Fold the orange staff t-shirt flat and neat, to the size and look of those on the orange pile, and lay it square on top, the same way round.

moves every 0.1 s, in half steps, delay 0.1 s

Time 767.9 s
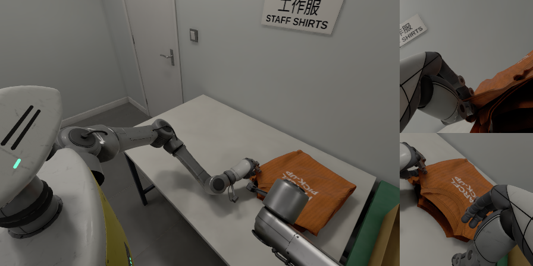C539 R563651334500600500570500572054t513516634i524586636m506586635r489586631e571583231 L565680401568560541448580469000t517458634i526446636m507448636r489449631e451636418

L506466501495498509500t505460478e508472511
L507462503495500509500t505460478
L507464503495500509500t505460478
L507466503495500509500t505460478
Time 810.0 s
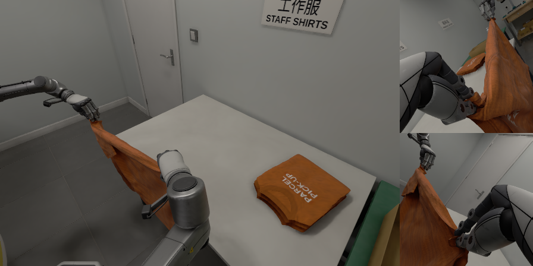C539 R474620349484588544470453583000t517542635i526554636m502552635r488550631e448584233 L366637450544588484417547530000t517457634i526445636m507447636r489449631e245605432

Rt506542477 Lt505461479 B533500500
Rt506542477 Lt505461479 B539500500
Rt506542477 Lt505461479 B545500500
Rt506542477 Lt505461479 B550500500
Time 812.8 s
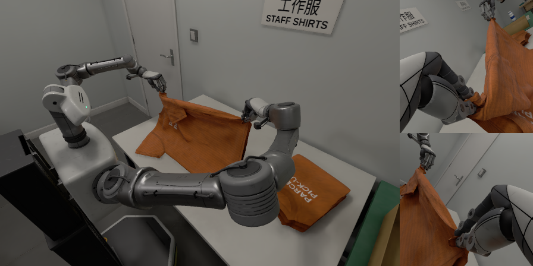C539 R548621422484588544470453583000t517542635i526554636m502552635r488550631e522584306 L439638523544588484417547530000t517457634i526445636m507447636r489449631e318605505

Rt506542477 Lt505461479
Rt506542477 Lt505461479
Rt506542477 Lt505461479
Rt506542477 Lt505461479
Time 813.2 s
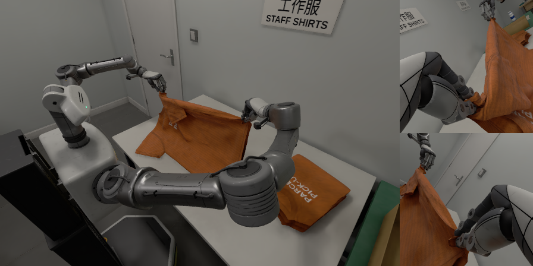C539 R547621422484588544470453583000t517542635i526554636m502552635r488550631e522584306 L439638523544588484417547530000t517457634i526445636m507447636r489449631e318605505

R498498498t506542477 Lt505461479
Rt506542477 Lt505461479
Rt506542477 Lt505461479
Rt506542477 Lt505461479
Rt506542477 Lt505461479
Rt506542477 Lt505461479
Rt506542477 Lt505461479
Rt506542477 Lt505461479
Rt506542477 Lt505461479
R500500498t506542477 L500500500t505461479
R507510505500502500500t506542477 L505508505500498500500t505461479
R516524513500506500500t506542477e515516518 L512518512500496502500t505461479
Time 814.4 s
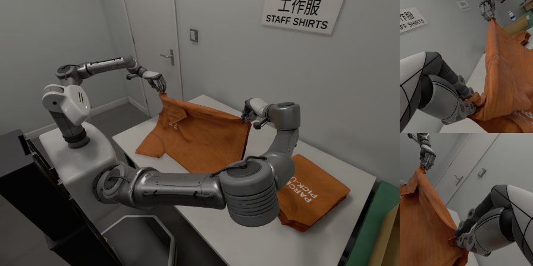C539 R547621423484588544470453583000t517542635i526554636m502552635r488550631e522584306 L440638523544588484417547530000t517457634i526445636m507447636r489449631e318605505

R524534520498508500500t506542477e522528521 L519524515500494502500t505461479
R526536522498508500500t506542477e522528523 L521526519500494502500t505461479
R526538524498508498500t506542477 L522528521501494504500t505461479
R527540526500508498500t506542477 L522530521503492504500t505461479
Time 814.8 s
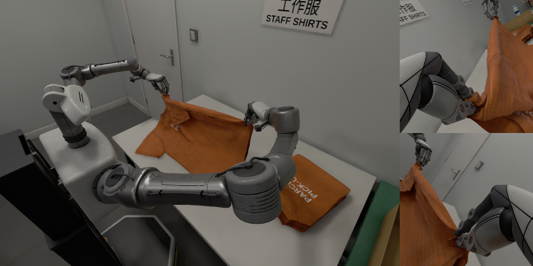C539 R552628427485589544474454585000t517542635i526554636m502552635r488550631e526588310 L444644527543589485415546526000t517457634i526445636m507447636r489449631e322606507

R529542527500510498500t506542477 L524532522502492502500t505461479
R533544527498512500500t506542477 L524536524500492502500t505461479
R533548529498512500500t506542477 L527536526501490504500t505461479
R534548531498512498500t506542477 L529536526501490504500t505461479
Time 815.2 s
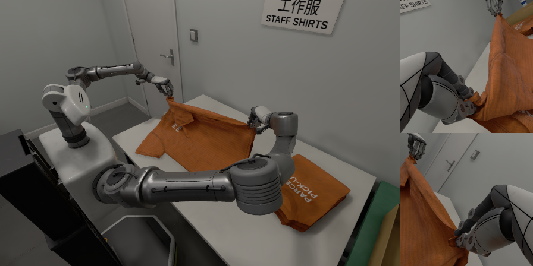C539 R559638433488589543480455587000t517542635i526554636m502552635r488550631e529591316 L449651532542590488413544522000t517457634i526445636m507447636r489449631e327609510

R534550533498512498500t506542477 L529536526503490504500t505461479
R536548532498514498500t506542477 L529536527503488504500t505461479
R536550532498514498500t506542477 L529536527503488504500t505461479e539506512
R536550532500514498500t506542477 L529536527501488504500t505461479
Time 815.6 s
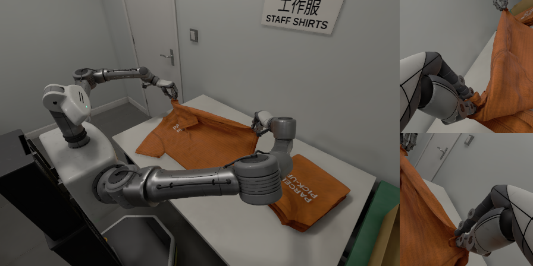C539 R567648440492590542488457589000t517542635i526554636m502552635r488550631e533596323 L456659538540591491410541515000t517457634i526445636m507447636r489449631e333612513

R536550534498514498500t506542477 L531536527501488504500t505461479
R538550534498516498500t506542477 L531536527503488504500t505461479
R536548532498516498500t506542477 L529536527503488504500t505461479
R534546531498516498500t506542477 L529534527501488504500t505461479
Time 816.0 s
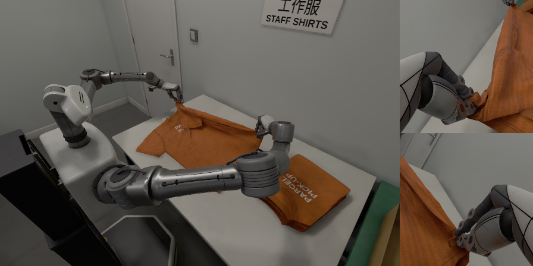C539 R575659448496591541496459591000t517542635i526554636m502552635r488550631e535602332 L462667544538592495408538508000t517457634i526445636m507447636r489449631e341614515

R534542531498514498500t506542477 L529532526501488504500t505461479
R534542531498514498500t506542477 L527530526503488506500t505461479
R533540529498514498500t506542477 L526530524503488506500t505461479e545498504
R531540527498516498500t506542477 L526528522503488504500t505461479e547496504
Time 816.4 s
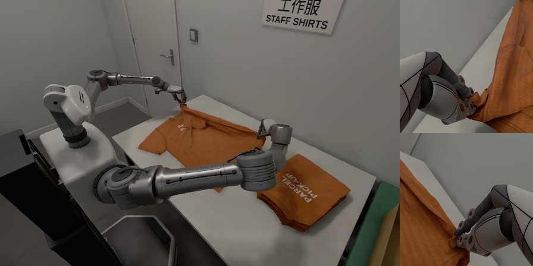C539 R582669455500592539505461592000t517542635i526554636m502552635r488550631e537608340 L468675550535594498406535500000t517457634i526445636m507447636r489449631e349616517

R529536527498516498500t506542477 L524524522503488504500t505461479e545498502
R527534526498514498500t506542477 L522524521501488504500t505461479
R527530526498514498500t506542477 L522520521501488504500t505461479
R526528522498514498500t506542477 L521520519503488504500t505461479
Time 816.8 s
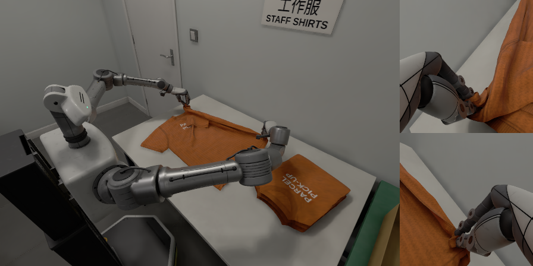C539 R589677461504593537514462592000t517543635i526554636m502552635r488550631e538614348 L474680555532595500406532492000t517457634i526445636m507447636r489449631e357615517

R524526520498514498500t506542477 L519518517503490504500t505461479
R521524519498512498500t506542477 L517516515501490504500t505461479
R519522519498512498500t506542477 L516514513501490504500t505461479
R519520517498512498500t506542477 L515514514503490504500t505461479
